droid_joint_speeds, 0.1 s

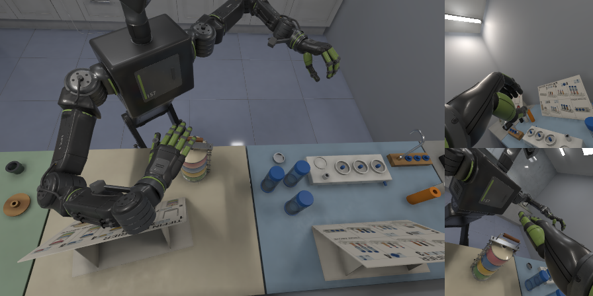R joints 75 40 -48 86 140 -103 -61, 386 -136 1184, -27 35 -90, -53 73 44, 28, tips 55 104 75, 26 141 101, 5 153 102, -18 145 97, -40 122 85. L joints 80 111 -70 128 31 -20 76, 448 434 1246, 79 -8 -61, -61 -11 -78, 29, tips 15 -24 124, 21 -69 125, 4 -68 125, -12 -70 122, -28 -71 109. Torso joints 463. Base. Camera 669 -221 1764, -34 34 -87, 62 78 7

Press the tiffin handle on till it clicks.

done
